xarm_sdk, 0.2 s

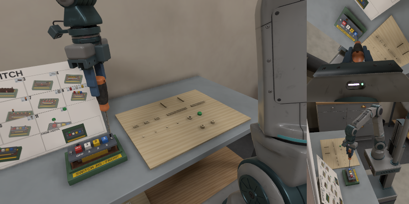R 439 219 1090, -1 -1 -100, 74 -67 0, 31. Camera 14 280 1270, 77 -41 -49, -49 -87 -4
arm.set_servo_cartesian([439.3, 219.2, 1090.0, -179.8, 1.1, 47.8])
arm.set_gripper_position(239)

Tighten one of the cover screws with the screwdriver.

arm.set_servo_cartesian([437.5, 219.8, 1090.5, -179.8, 1.2, 75.5])
arm.set_gripper_position(168)
